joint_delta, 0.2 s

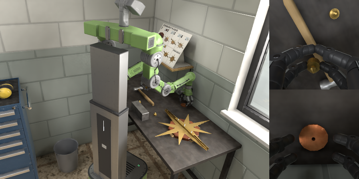R joints 16 4 34 62 136 125 58, 513 -325 845, 0 0 -100, 47 88 0, 62, tips 19 -39 141, 18 39 140, -18 40 140, -18 -39 141. L joints -35 -19 50 87 108 162 86, 370 -3 931, 0 0 -100, -55 84 0, 0, tips 18 6 141, 18 -4 140, -18 -18 146, -18 16 146. Torso joints 771. Base. Camera -1111 -904 1864, 72 50 -48, 59 -81 5

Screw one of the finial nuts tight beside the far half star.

Rt500500500i500500500m500500500r500500500 L500500500500500500500500t500498499i500504498m500521491r500480491 B500500500
